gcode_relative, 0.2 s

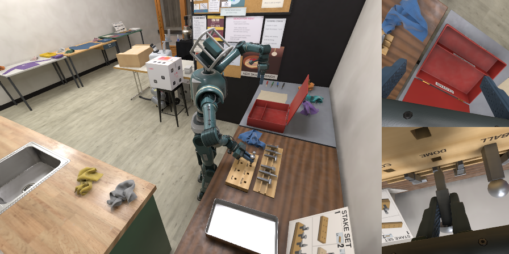R 332 -393 99, 84 -30 -46, 34 94 0, 16. L 403 107 428, 0 0 -100, 0 100 0, 110. Base. Camera 121 -1238 1005, -16 78 -61, 99 14 -7

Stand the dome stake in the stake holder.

T1 G91 G1 X-0.5 Y0.6 Z-5.9 A-0.5 B-1.2 C0.0 S0.5
